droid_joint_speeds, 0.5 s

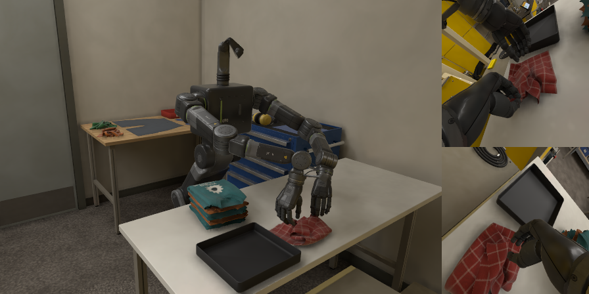R joints 75 6 -78 39 57 -92 119, 611 -119 878, -3 34 -94, 8 -94 -34, 21, tips 15 29 125, 21 65 125, 4 65 125, -13 65 122, -28 67 109. L joints 66 19 -79 60 88 -40 -28, 596 21 856, 5 -9 -99, -52 85 -11, 0, tips 16 -43 121, 21 -56 125, 4 -56 124, -12 -53 121, -28 -55 109. Torso joints 343. Base. Camera 1322 -999 1482, -77 57 -29, 60 80 2

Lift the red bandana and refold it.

[0.11, 0.06, -0.08, 0.22, -0.10, -0.19, -0.03, 0.70, 0.000, -0.011, 0.000, 0.000, 0.011, 0.000, 0.000, 0.011, 0.000, 0.000, 0.008, 0.000, 0.000, 0.012, 0.000, 0.02, 0.03, -0.02, 0.06, -0.05, 0.01, 0.08, 1.00, 0.000, 0.000, 0.000, 0.000, 0.000, 0.000, 0.000, 0.000, 0.000, 0.000, 0.000, 0.000, 0.000, 0.000, 0.000, 0.000, 0.000, 0.000, 0.000]
